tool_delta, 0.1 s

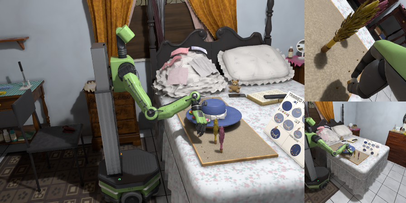R 231 790 1454, -20 98 -8, 33 -1 -95, 2, tips 15 34 124, 16 59 125, 6 44 63, -10 42 56. Base. Camera 872, -3 36 93, 100 7 0

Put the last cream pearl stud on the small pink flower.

R511464487497499482498t500507498i501492498m500500500r500500500 B500500500
